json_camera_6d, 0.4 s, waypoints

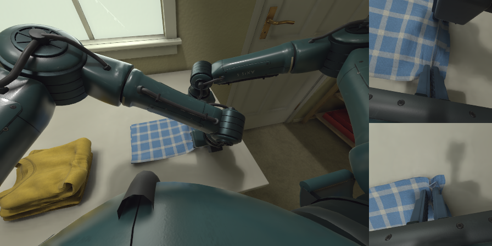R 40 -21 568, -4 53 85, 97 -18 16, 10. L 67 60 491, -10 25 96, 97 -18 15, 4. Base. Head -14 49. Camera 1228, 0 -66 -75
{"right": {"position": [0.040, -0.021, 0.568], "rotation": [-0.237, -0.829, 0.506, 0.971, -0.180, 0.158], "gripper": 0.010}, "left": {"position": [0.067, 0.060, 0.491], "rotation": [-0.209, -0.953, 0.220, 0.973, -0.179, 0.148], "gripper": 0.004}, "base": [0.000, 0.000, 0.000], "head": [-0.239, 0.847]}

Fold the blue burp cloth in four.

{"right": {"position": [0.040, -0.018, 0.571], "rotation": [-0.235, -0.830, 0.506, 0.971, -0.175, 0.165], "gripper": 0.002}, "left": {"position": [0.067, 0.060, 0.492], "rotation": [-0.209, -0.952, 0.222, 0.973, -0.179, 0.148], "gripper": 0.003}, "base": [0.000, 0.000, 0.000], "head": [-0.241, 0.847]}
